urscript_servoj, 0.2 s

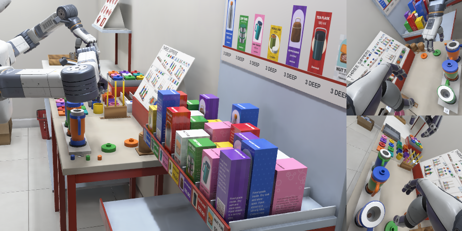R joints 97 39 -87 120 87 -58 19, 439 -6 1037, 0 0 -100, 41 91 0, 66, tips 15 7 124, 24 87 125, 7 87 125, -10 40 65, -21 39 59. L joints 101 72 -66 119 103 -81 12, 443 249 1162, 0 0 -100, -77 64 0, 57, tips 15 -10 125, 24 -82 125, 6 -83 125, -9 -40 66, -21 -39 59. Torso joints 670. Base. Camera 228 -1576 1471, 32 90 -29, 95 -32 5
servoj([1.6987, 0.6724, -1.5128, 2.0990, 1.5208, -1.0195, 0.3385]) # right
rq_move(81) # right
set_thumb([0.015, 0.007, 0.124]) # right
set_index([0.024, 0.087, 0.125]) # right
set_middle([0.007, 0.087, 0.125]) # right
set_ring([-0.010, 0.040, 0.065]) # right
set_little([-0.021, 0.039, 0.059]) # right
servoj([1.7576, 1.2503, -1.1465, 2.0767, 1.8026, -1.4218, 0.2076]) # left
rq_move(103) # left
set_thumb([0.015, -0.010, 0.125]) # left
set_index([0.024, -0.082, 0.125]) # left
set_middle([0.006, -0.083, 0.125]) # left
set_ring([-0.009, -0.040, 0.066]) # left
set_little([-0.021, -0.039, 0.059]) # left
set_torso([0.670])
set_base([0.000, 0.000, 0.0000])

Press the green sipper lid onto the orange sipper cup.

servoj([1.6308, 0.7719, -1.5189, 1.9870, 1.6945, -0.9906, -0.0812]) # right
set_index([0.023, 0.087, 0.125]) # right
set_ring([-0.010, 0.041, 0.066]) # right
servoj([1.7588, 1.2477, -1.1466, 2.0743, 1.8024, -1.4241, 0.2079]) # left
set_thumb([0.015, -0.011, 0.125]) # left
set_index([0.024, -0.083, 0.125]) # left
set_ring([-0.010, -0.040, 0.066]) # left
set_little([-0.022, -0.039, 0.059]) # left
set_base([0.000, 0.000, 0.0001])
